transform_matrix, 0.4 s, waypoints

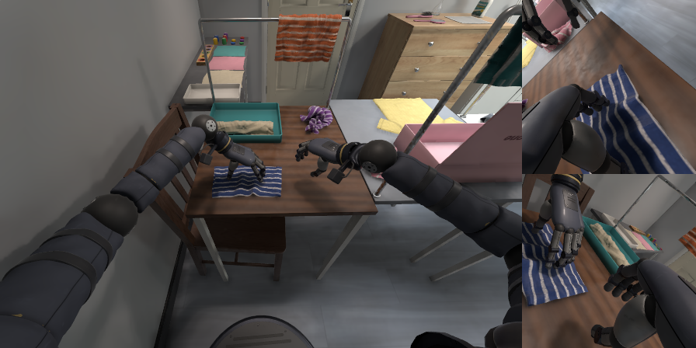R 563 -180 891, 27 18 -95, 79 53 33, 49, tips 14 15 124, 21 79 125, 4 79 125, -13 80 121, -27 82 109. L 596 17 810, 0 0 -100, 10 99 0, 96, tips 15 9 124, 21 -102 125, 4 -103 126, -13 -103 121, -28 -102 103. Base. Head -4 48. Camera 129 -6 1346, 67 -5 -74, -7 -100 0
right matrix: -0.555 0.786 0.274 0.563 0.832 0.525 0.179 -0.180 -0.003 0.327 -0.945 0.891; gripper: 0.049; thumb: 0.014 0.015 0.124; index: 0.021 0.079 0.125; middle: 0.004 0.079 0.125; ring: -0.013 0.080 0.121; little: -0.027 0.082 0.109
left matrix: -0.995 0.103 0.000 0.596 0.103 0.995 0.001 0.017 0.000 0.001 -1.000 0.810; gripper: 0.096; thumb: 0.015 0.009 0.124; index: 0.021 -0.102 0.125; middle: 0.004 -0.103 0.126; ring: -0.013 -0.103 0.121; little: -0.028 -0.102 0.103
base: 0.000 0.000 0.000
head: -0.071 0.838

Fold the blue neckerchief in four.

right matrix: -0.718 0.670 0.188 0.595 0.696 0.696 0.177 -0.154 -0.012 0.258 -0.966 0.887; gripper: 0.051; thumb: 0.015 0.014 0.124; middle: 0.004 0.080 0.125; ring: -0.013 0.079 0.121
left matrix: -0.996 0.094 0.000 0.584 0.094 0.996 0.001 0.016 0.000 0.001 -1.000 0.818; gripper: 0.072; thumb: 0.015 -0.006 0.127; index: 0.021 -0.095 0.127; middle: 0.004 -0.097 0.126; ring: -0.013 -0.097 0.121; little: -0.028 -0.099 0.106
